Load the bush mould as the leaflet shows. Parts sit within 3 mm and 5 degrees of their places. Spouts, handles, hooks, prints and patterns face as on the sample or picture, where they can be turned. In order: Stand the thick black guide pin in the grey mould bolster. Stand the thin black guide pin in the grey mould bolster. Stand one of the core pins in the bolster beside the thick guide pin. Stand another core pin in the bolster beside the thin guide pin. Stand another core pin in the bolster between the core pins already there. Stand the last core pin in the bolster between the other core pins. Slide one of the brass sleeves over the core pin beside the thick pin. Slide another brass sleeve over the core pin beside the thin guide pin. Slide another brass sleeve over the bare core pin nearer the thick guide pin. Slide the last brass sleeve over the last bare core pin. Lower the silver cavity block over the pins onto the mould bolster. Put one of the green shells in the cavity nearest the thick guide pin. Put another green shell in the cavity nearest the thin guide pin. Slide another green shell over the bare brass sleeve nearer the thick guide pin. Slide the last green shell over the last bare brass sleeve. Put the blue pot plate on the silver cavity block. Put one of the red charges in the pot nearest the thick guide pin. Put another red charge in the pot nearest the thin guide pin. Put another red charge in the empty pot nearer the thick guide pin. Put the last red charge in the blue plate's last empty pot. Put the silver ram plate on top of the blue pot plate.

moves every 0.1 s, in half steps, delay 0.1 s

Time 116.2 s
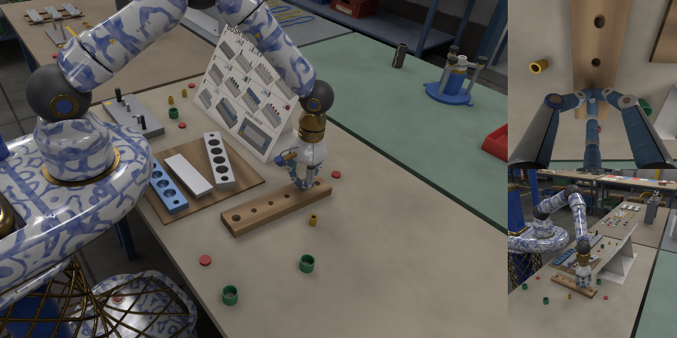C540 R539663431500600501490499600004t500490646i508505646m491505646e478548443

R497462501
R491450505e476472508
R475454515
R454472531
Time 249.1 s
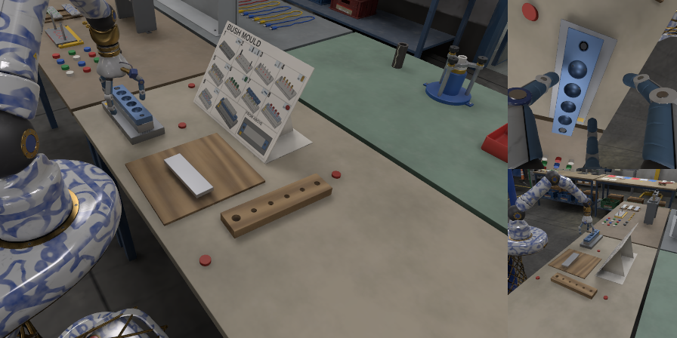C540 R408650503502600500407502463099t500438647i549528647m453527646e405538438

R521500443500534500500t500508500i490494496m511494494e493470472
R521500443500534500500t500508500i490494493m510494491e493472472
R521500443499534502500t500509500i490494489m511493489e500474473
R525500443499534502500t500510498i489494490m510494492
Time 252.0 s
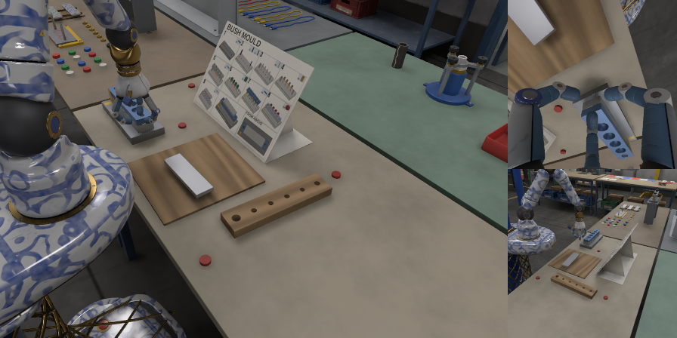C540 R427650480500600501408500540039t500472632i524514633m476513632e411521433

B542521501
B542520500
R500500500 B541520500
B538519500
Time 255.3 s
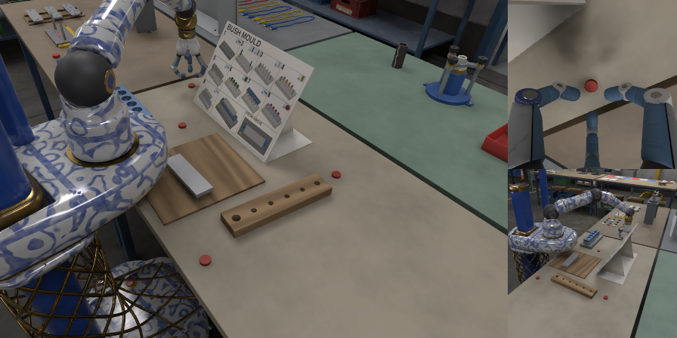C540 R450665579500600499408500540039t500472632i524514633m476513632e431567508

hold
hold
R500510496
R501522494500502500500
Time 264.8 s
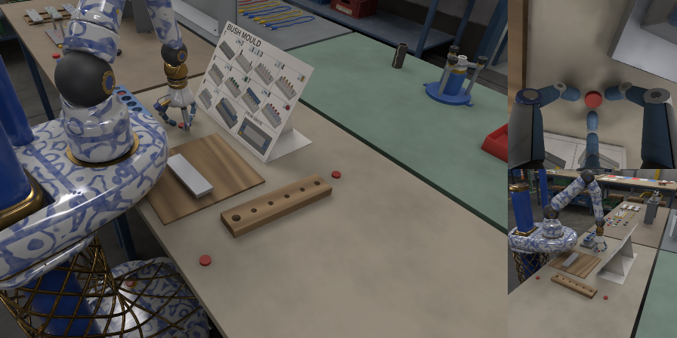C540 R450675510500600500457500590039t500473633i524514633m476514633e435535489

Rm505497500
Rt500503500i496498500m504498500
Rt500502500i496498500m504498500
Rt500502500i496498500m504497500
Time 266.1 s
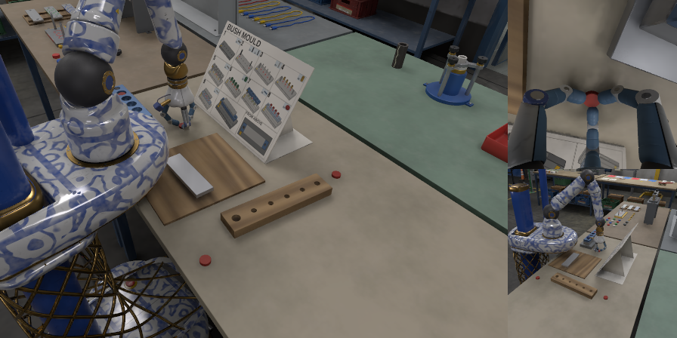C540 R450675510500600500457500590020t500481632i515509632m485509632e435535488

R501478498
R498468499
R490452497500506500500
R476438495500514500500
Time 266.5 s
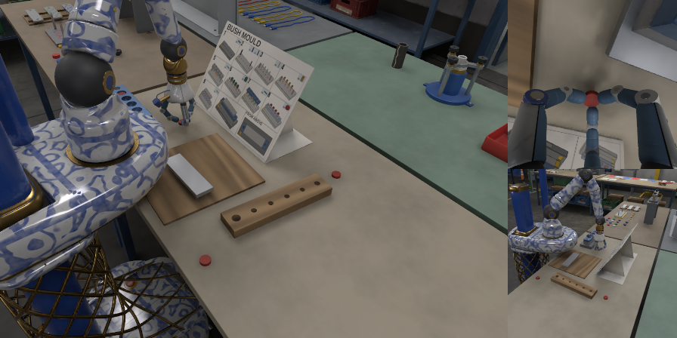C540 R450670510500600500457500590020t500481632i515508632m485509632e433531485

R452432490500522500500
R430434489499528502500e422456445
R414446485499530502500
R408458484499530502500
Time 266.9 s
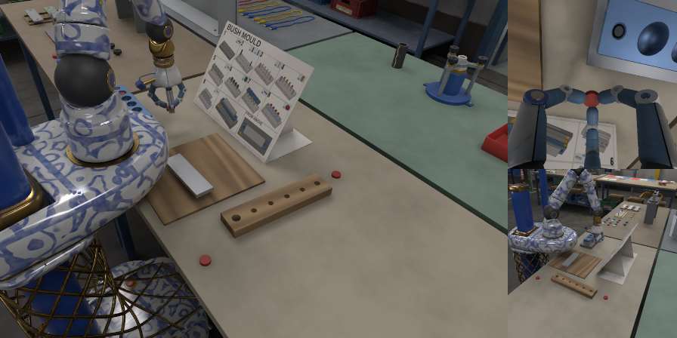C540 R440656508500600501472500596020t500481632i515508632m485509632e420521475

R417468484497528501500
R429478486499524502500
R449492491499514502500
R469504494499506502500m505495497
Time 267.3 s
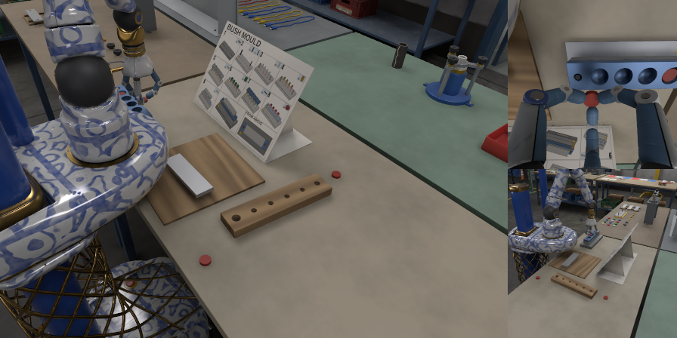C540 R424649505500600500491500600020t500481632i515508632m485509632e408516464

R486506498
hold
R500498500500500500500
hold
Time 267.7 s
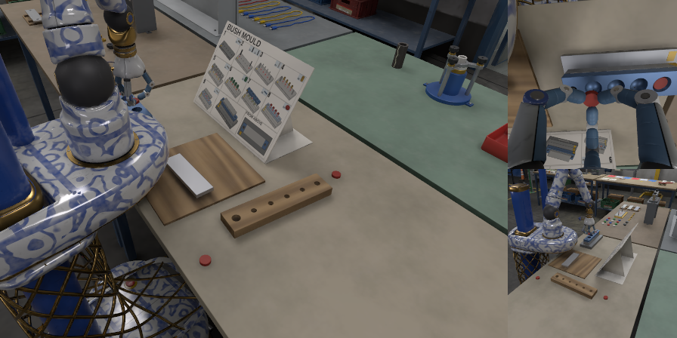C540 R418649504500600500496500600020t500481632i515508632m485508633e406516463

hold
R501518503
R500534504
R500538504
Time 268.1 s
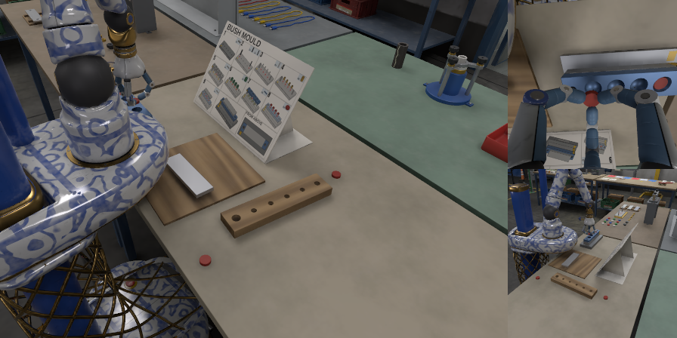C540 R418650504500600500496500600020t500481632i515508632m485508633e406517465

R501532503
R502518501
R500504500
hold
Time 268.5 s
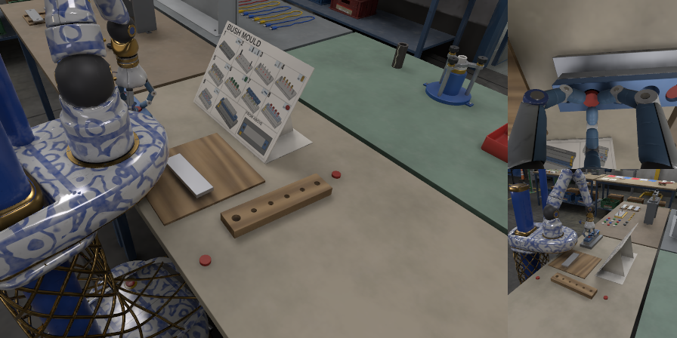C540 R418657505500600500496500600020t500481632i515508632m485508633e406521472

hold
Rt500503499i497498498m504496497
R500498500t500501499i499499499m501499499
R500496500t500499500i501500500m499500500
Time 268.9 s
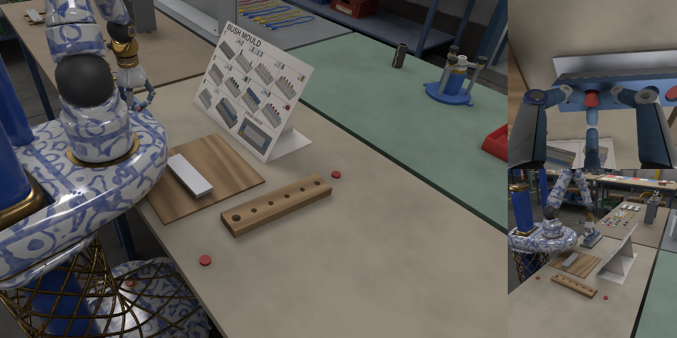C540 R418657505500600500496500600020t500481632i515508632m485508633e406521471

R500494500i501501500m499501500
R502484501t500498500i502502500m498501500
R508474497t500494500i506504500m494504500
R525474490t500493500i508505500m492505500
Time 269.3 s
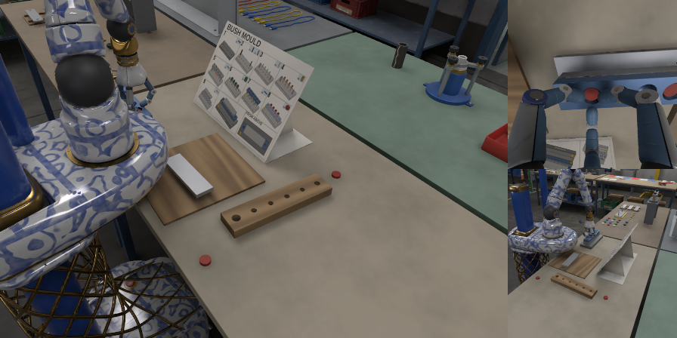C540 R418656505500600500496500600021t500480632i515509632m484509633e406520470

R547480485
R571492477
R591502468
R600508464e548500507
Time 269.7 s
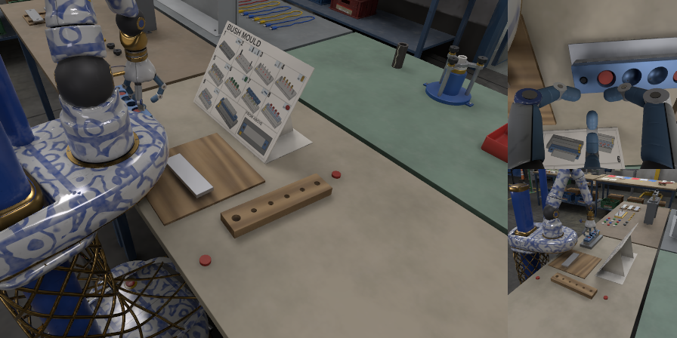C540 R425651502500600500496500600037t500473632i523513632m477513633e412517466

R601508462e549502508
R600508457499500497500
R600508453
R599508450
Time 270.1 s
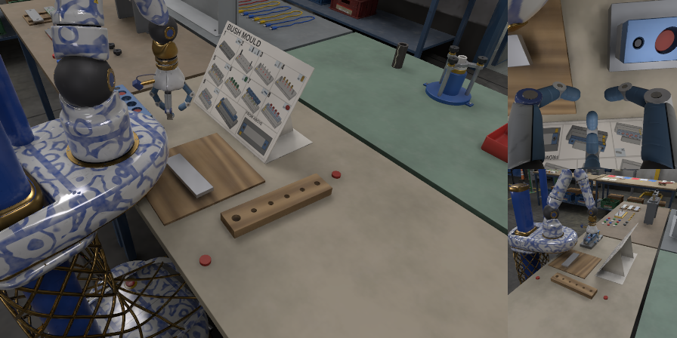C540 R450653493499600500495500600039t500472632i524514632m476514633e425517467

R597508447
R594508443499502497500
R594508443
R594508443
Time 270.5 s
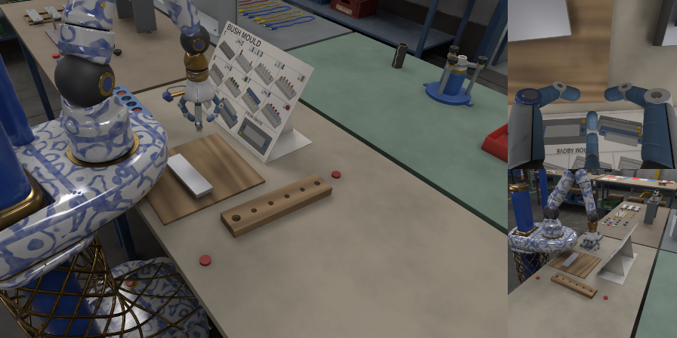C540 R471654481499600500496499600039t500472632i524514632m476514633e440518465

R594508443
R591508444e556520489
R591506444
R593506445
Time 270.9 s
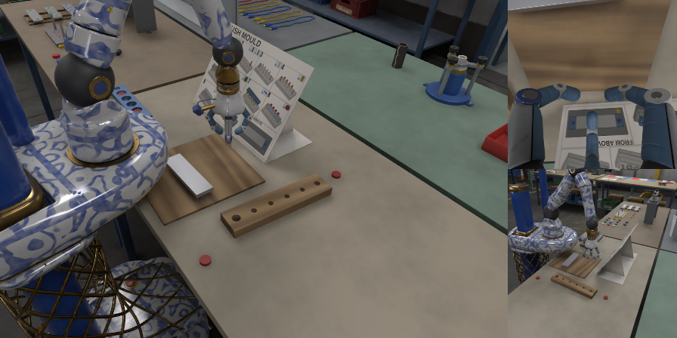C540 R492656468499600501496499600039t500472632i524514632m476514633e454522461

R596508444
R596508448
R596508453
R598506458499500497500
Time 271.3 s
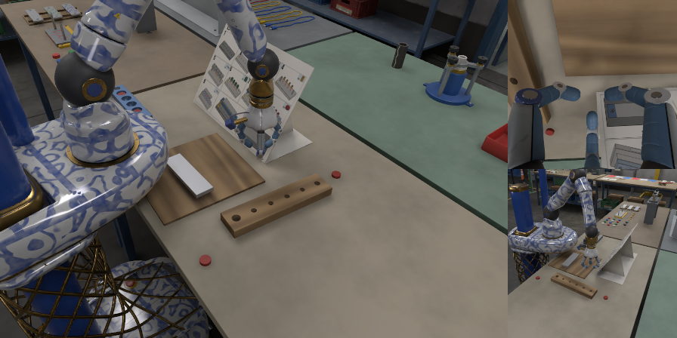C540 R510658458499600501496499600039t500472632i524514632m476514633e467528457

R601506466e551546496
R605508480
R608508492
R607506503
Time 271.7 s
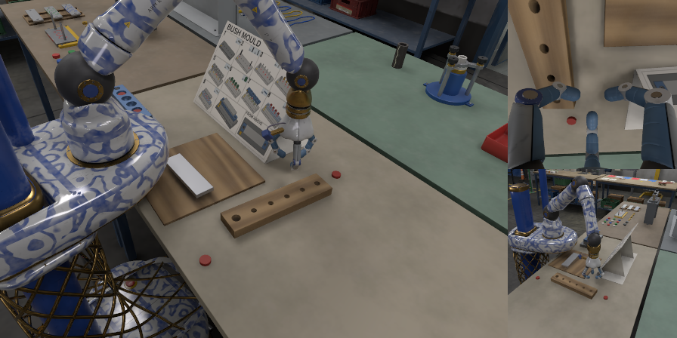C540 R536660449499600500496500600039t500472632i524514632m476514633e480539455

R603506512
R593508518
R580510518
R553514514
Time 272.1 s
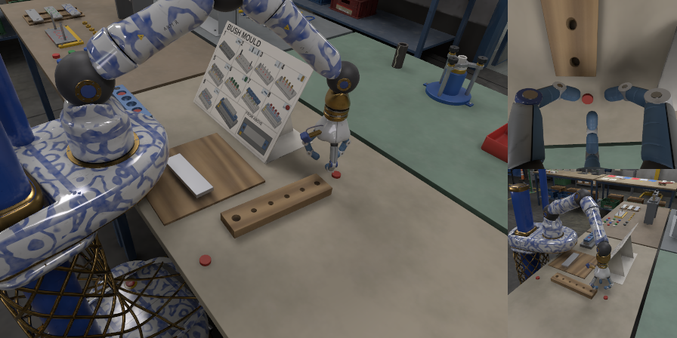C540 R558662450499600500496500600039t500472632i524514632m476514633e491554454

R529516509
R513510506
hold
hold
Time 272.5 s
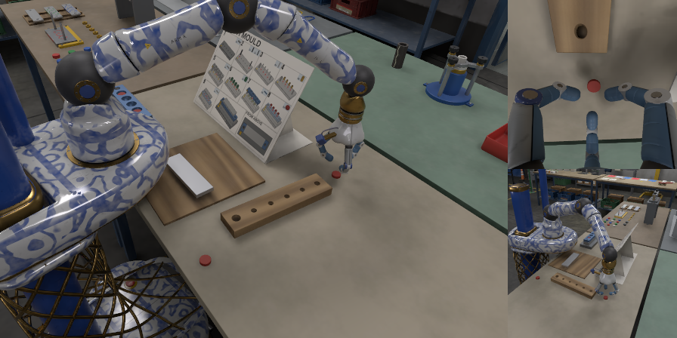C540 R567665452500600500496500600039t500472632i524514632m476514633e495563453

hold
R498510499
R498522499500498500500
R497534501
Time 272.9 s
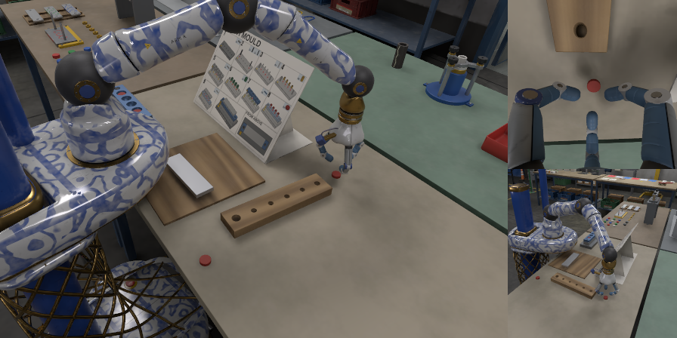C540 R566665452500600500496500600039t500472632i524514632m476514633e495563453

R497540501
R500536500
R502524501
R500512500
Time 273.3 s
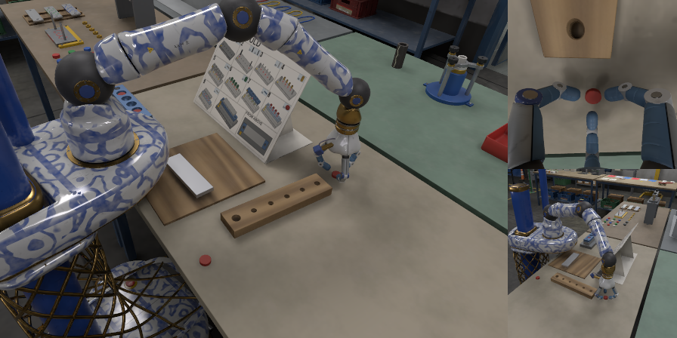C540 R566673452500600500495500600039t500472632i524514632m476514633e497568453

hold
hold
Rt500504500i498499500m503499500
Rt500506500i496498500m505498500
hold
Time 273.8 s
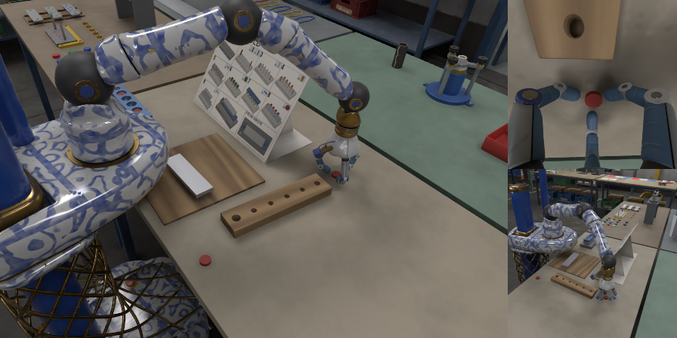C540 R566675452500600500495500600039t500473632i524514632m476514633e497569453

Rt500503500i496498500m505497499
Rt500502500i496497500m504497499
Rt500502500i496497500m504497500
Rt500503500i496497500m504498500
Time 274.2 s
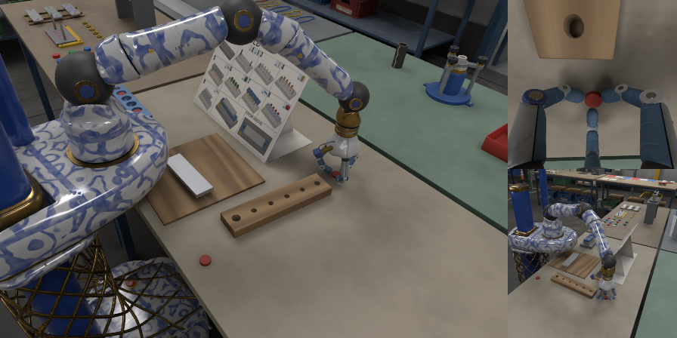C540 R566675453500600500495500600028t500478632i519512632m481511632e497569453

Rt500503500i496498500m504498500
Rt500504500i500501500m500501500
Rt500504500i500501500m500501500
Rt500504500
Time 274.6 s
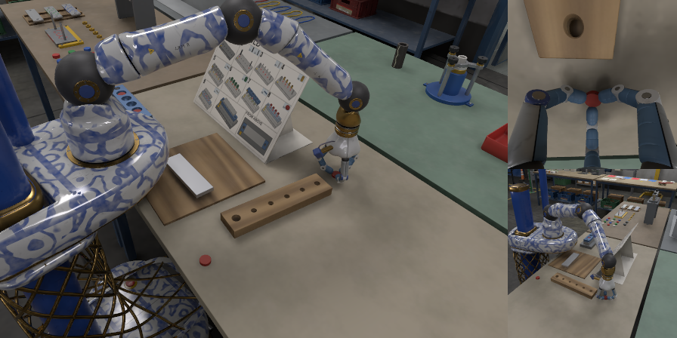C540 R566675453500600500495500600020t500482633i516509633m484509633e497569453

Rt500499500i499500500m501499500
Rt500501499i496497498m504497498
Rt500503497i494496496m506496496
Rt500503498i495497497m505497497
R498494499
R498486499
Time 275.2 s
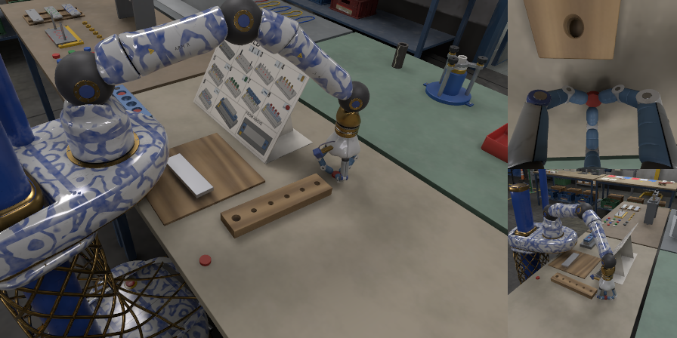C540 R566675453500600500495500600020t500484632i516509633m484509633e497569453

R500478500
R498470499
R486462498i494497497m506497497
R468458493e477450511
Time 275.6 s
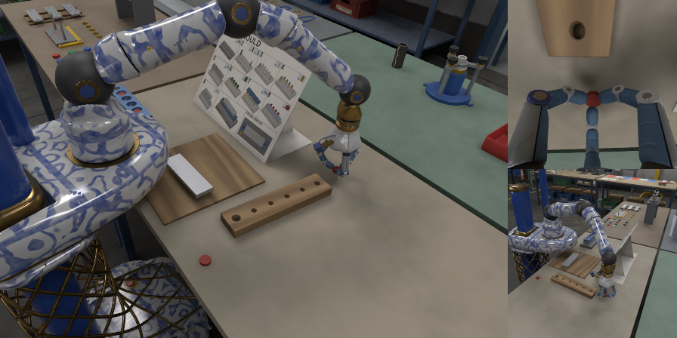C540 R566669452500600500495500600020t500484632i516509633m484509633e496565453

R442468487
R417482484m506497496
R402488486
R398488491
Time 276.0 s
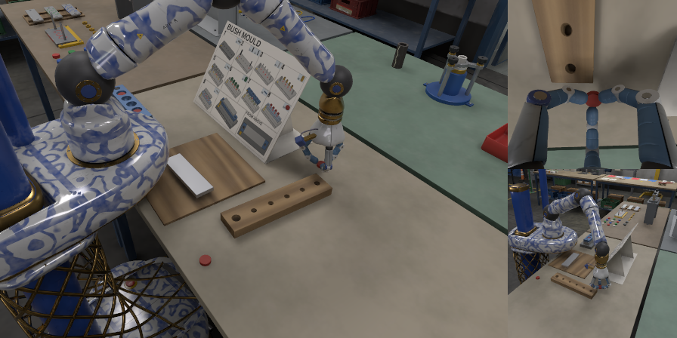C540 R554664450501600501496500600019t500484633i516509633m484509633e489551454

R394488500
R392490512
R396490523
R398490533
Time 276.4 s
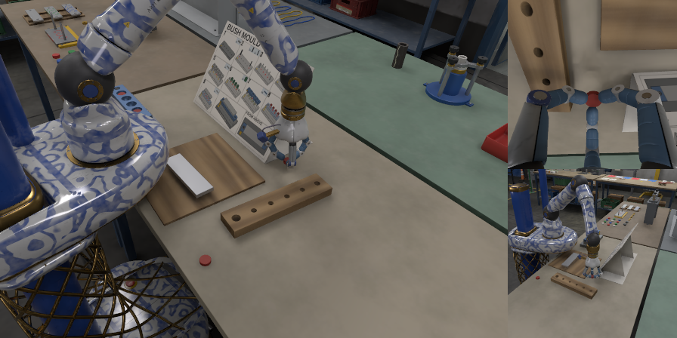C540 R530661450501600501495499600019t500484633i516509633m484509633e477536454

R402490542e443464526
R404490547
R404490552
R407488551
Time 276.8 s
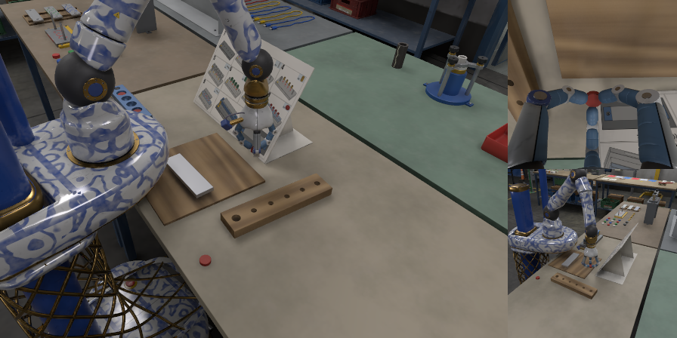C540 R506659460501600500495500600019t500484633i516509633m484509633e464527458

R408488553
R409490556
R409490556
R410488554
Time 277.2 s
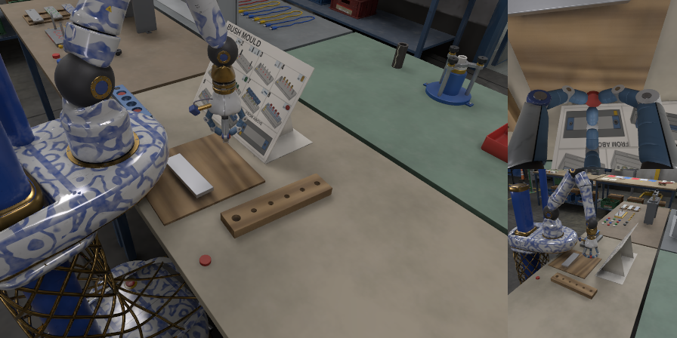C540 R485656472501600500495500600019t500484633i516509633m484509633e451521462

R409488556501500503500
R408490558
R409490556e433492514
R409488556
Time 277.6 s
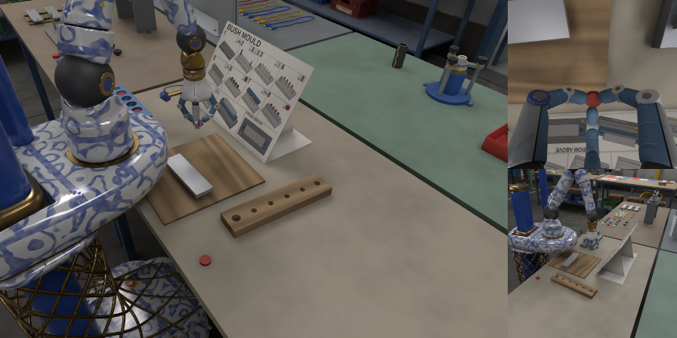C540 R465654484501600500495500600019t500484633i516509633m484509633e436518465

R408488558501500503500
R409488556
R409488556
R406488557
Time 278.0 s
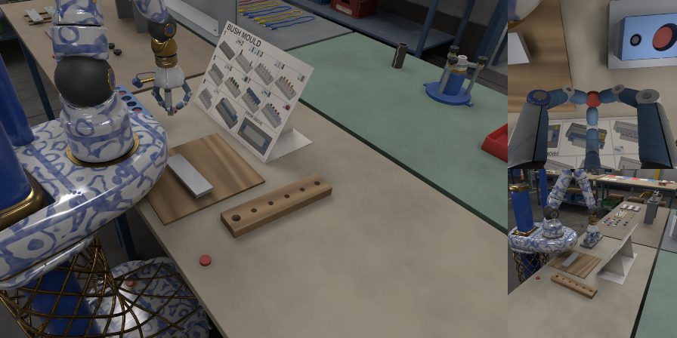C540 R444651497501600500496500600019t500484633i516509633m484509633e422517467

R409488556
R409488556
R409490556e448512506
R411490555501500503500e448514506
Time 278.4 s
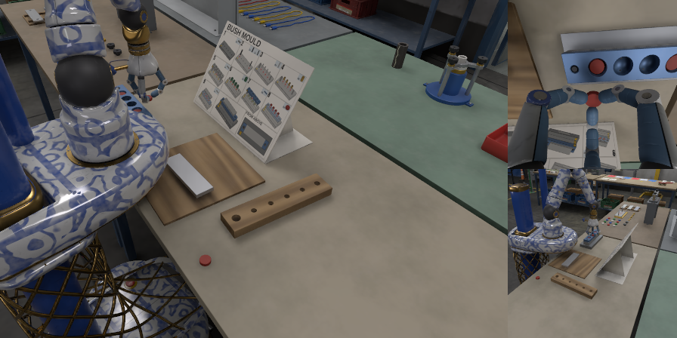C540 R424649509501600500496501600019t500484633i516509633m484509633e409518467

R419492548
R434494539
R456504528
R474512516
